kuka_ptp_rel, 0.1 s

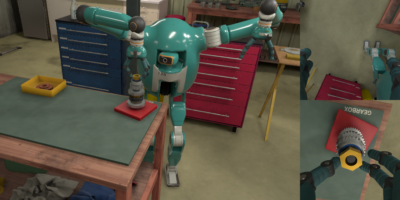R joints 128 74 -90 111 -65 87 158, 437 -187 198, 1 0 -100, 10 99 0, 38, tips 0 -24 145, 12 38 147, -12 23 147. L joints 112 112 -63 115 -60 111 -55, 327 404 279, -1 0 -100, 0 -100 0, 126, tips 0 75 145, 12 -74 147, -12 -74 147. Torso joints 440. Base. Camera 1593 -148 698, -88 2 -48, 0 100 4

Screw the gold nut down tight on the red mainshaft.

R: PTP_REL {A1 -1.29, A2 -0.39, A3 1.70, A4 -0.58, A5 -0.06, A6 1.14, A7 -11.99}
R: GRIP(42.9)
R: SET_index({index_x 0.0, index_y -1.0, index_z 0.0})
